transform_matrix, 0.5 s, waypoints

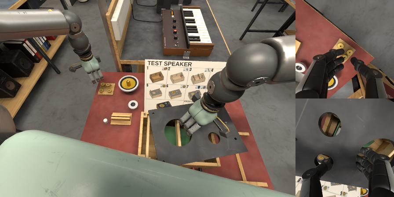R 345 -118 998, 0 0 -100, -69 73 0, 46, tips 0 -34 144, 23 38 146, 0 30 147, -23 34 146. L 530 409 915, 0 1 -100, 72 69 0, 16, tips 0 24 145, 23 -10 146, 0 -9 146, -23 -8 146. Base. Camera 122 17 1474, 52 12 -85, 23 -97 0
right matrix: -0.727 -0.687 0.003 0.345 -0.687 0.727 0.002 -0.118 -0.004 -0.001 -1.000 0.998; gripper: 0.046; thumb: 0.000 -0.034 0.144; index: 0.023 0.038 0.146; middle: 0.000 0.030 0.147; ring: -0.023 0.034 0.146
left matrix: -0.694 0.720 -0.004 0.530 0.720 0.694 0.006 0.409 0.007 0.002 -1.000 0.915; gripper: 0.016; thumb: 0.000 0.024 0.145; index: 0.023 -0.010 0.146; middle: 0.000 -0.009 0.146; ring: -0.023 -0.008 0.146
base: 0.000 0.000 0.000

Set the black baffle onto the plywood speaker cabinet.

right matrix: -0.870 -0.494 0.001 0.325 -0.494 0.870 0.004 -0.068 -0.003 0.003 -1.000 0.994; gripper: 0.031; thumb: 0.000 0.010 0.124; index: 0.023 0.012 0.140; middle: 0.000 0.004 0.138; ring: -0.023 0.008 0.139
left matrix: -0.721 0.692 -0.007 0.536 0.692 0.721 0.007 0.411 0.010 0.000 -1.000 0.909; gripper: 0.015; middle: 0.000 -0.008 0.146
